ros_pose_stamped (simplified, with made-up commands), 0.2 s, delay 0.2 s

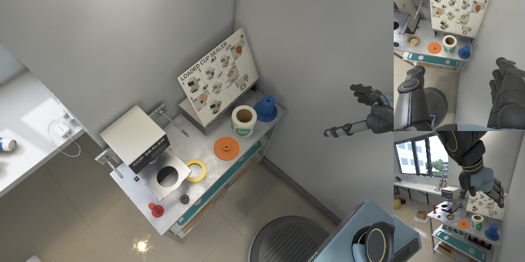R 407 -258 488, 68 -1 -73, 13 -98 13, 152, tips 0 -92 176, 30 90 178, 0 90 178, -30 90 178. Base. Camera 361 377 1281, 38 -25 -89, -65 -75 -7
pose: {position: {x: 0.4071, y: -0.2577, z: 0.4883}, orientation: {x: 0.927, y: 0.082, z: 0.364, w: 0.036}}
gripper: {position: 0.1523}
thumb: {thumb_x: 0.0000, thumb_y: -0.0923, thumb_z: 0.1760}
index: {index_x: 0.0303, index_y: 0.0901, index_z: 0.1782}
middle: {middle_x: 0.0000, middle_y: 0.0901, middle_z: 0.1782}
ring: {ring_x: -0.0303, ring_y: 0.0901, ring_z: 0.1782}
base: {forward: 0.0000, left: 0.0000, turn_left: 0.000}

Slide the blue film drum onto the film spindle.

pose: {position: {x: 0.4074, y: -0.2579, z: 0.4544}, orientation: {x: 0.927, y: 0.082, z: 0.364, w: 0.036}}
base: {forward: -0.0001, left: 0.0000, turn_left: 0.000}
